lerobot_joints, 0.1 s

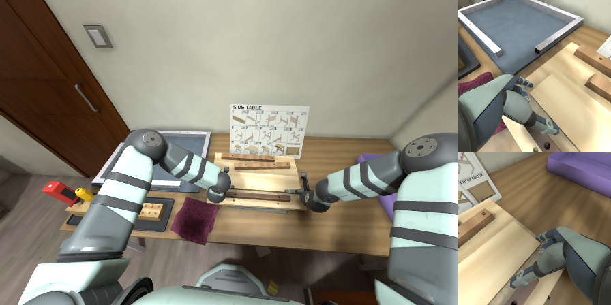R joints 118 24 11 118 21 35 75, 506 -272 72, 47 49 -74, 27 -87 -40, 61, tips 13 -10 103, 12 89 104, 5 37 62, -9 34 56. L joints 101 7 49 108 62 33 102, 507 59 73, 47 -49 -74, -26 -87 41, 61, tips 13 10 103, 13 -90 102, 5 -37 63, -8 -33 56. Torso joints 726. Base. Head 6 48. Camera 152 -14 718, 66 8 -75, 10 -100 -2
{"right_j1.pos": 118.2, "right_j2.pos": 24.1, "right_j3.pos": 11.3, "right_j4.pos": 117.9, "right_j5.pos": 20.7, "right_j6.pos": 35.2, "right_j7.pos": 75.1, "right_grip.pos": 76, "right_thumb_x.pos": 12.7, "right_thumb_y.pos": -10.4, "right_thumb_z.pos": 103.3, "right_index_x.pos": 12.5, "right_index_y.pos": 89.5, "right_index_z.pos": 103.6, "right_middle_x.pos": 5.2, "right_middle_y.pos": 36.7, "right_middle_z.pos": 62.4, "right_ring_x.pos": -8.5, "right_ring_y.pos": 33.9, "right_ring_z.pos": 55.7, "left_j1.pos": 100.7, "left_j2.pos": 7.3, "left_j3.pos": 49.0, "left_j4.pos": 107.8, "left_j5.pos": 61.6, "left_j6.pos": 32.8, "left_j7.pos": 102.4, "left_grip.pos": 76, "left_thumb_x.pos": 13.0, "left_thumb_y.pos": 10.2, "left_thumb_z.pos": 103.0, "left_index_x.pos": 13.0, "left_index_y.pos": -90.0, "left_index_z.pos": 102.4, "left_middle_x.pos": 5.0, "left_middle_y.pos": -36.7, "left_middle_z.pos": 62.6, "left_ring_x.pos": -8.3, "left_ring_y.pos": -33.5, "left_ring_z.pos": 55.6, "t1.pos": 726.2, "forward.pos": 0.0, "left.pos": 0.0, "turn_left.pos": 0.0, "pan.pos": 5.5, "tilt.pos": 47.8}

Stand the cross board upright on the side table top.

{"right_j1.pos": 118.8, "right_j2.pos": 23.9, "right_j3.pos": 11.8, "right_j4.pos": 118.6, "right_j5.pos": 20.9, "right_j6.pos": 34.4, "right_j7.pos": 75.9, "right_grip.pos": 77, "right_thumb_x.pos": 13.1, "right_thumb_y.pos": -10.5, "right_thumb_z.pos": 103.1, "right_index_x.pos": 8.7, "right_index_y.pos": 91.9, "right_index_z.pos": 102.2, "right_middle_x.pos": 5.2, "right_middle_y.pos": 36.7, "right_middle_z.pos": 62.2, "right_ring_x.pos": -8.5, "right_ring_y.pos": 33.9, "right_ring_z.pos": 55.6, "left_j1.pos": 100.9, "left_j2.pos": 7.0, "left_j3.pos": 49.9, "left_j4.pos": 108.1, "left_j5.pos": 61.6, "left_j6.pos": 32.0, "left_j7.pos": 102.9, "left_grip.pos": 74, "left_thumb_x.pos": 12.9, "left_thumb_y.pos": 10.3, "left_thumb_z.pos": 103.0, "left_index_x.pos": 9.0, "left_index_y.pos": -87.0, "left_index_z.pos": 102.4, "left_middle_x.pos": 4.7, "left_middle_y.pos": -36.8, "left_middle_z.pos": 62.6, "left_ring_x.pos": -8.3, "left_ring_y.pos": -33.5, "left_ring_z.pos": 55.5, "t1.pos": 725.8, "forward.pos": 0.0, "left.pos": 0.1, "turn_left.pos": 0.0, "pan.pos": 5.5, "tilt.pos": 47.8}
